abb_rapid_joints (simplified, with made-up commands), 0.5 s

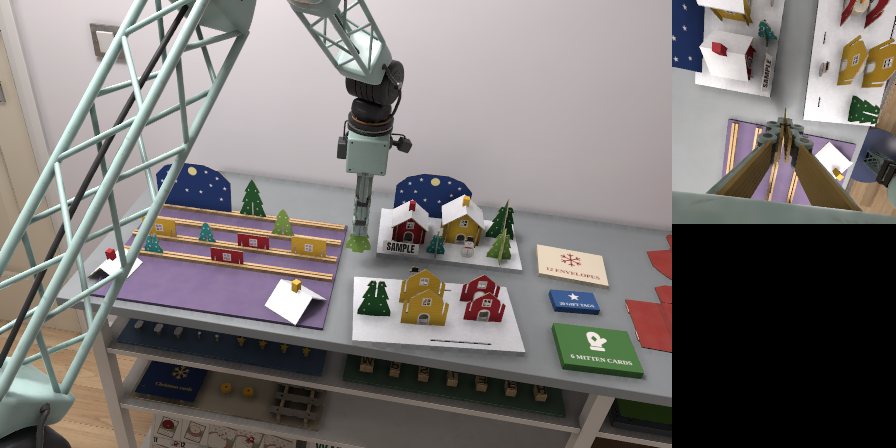R joints 21 40 93 1 46 63, 805 -299 119, 1 1 -100, -100 -9 -1, 1. Torso joints 56. Camera -255 -398 857, 81 12 -57, 18 -98 5
MoveAbsJ [21.4,40.5,93.1,0.8,45.8,62.8], v10, fine, tool0;
g_MoveTo 1.4;
Set_torso [55.9];

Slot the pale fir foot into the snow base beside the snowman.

MoveAbsJ [26.9,38.4,100.0,-0.3,41.7,55.9], v200, fine, tool0;
g_MoveTo 0.0;
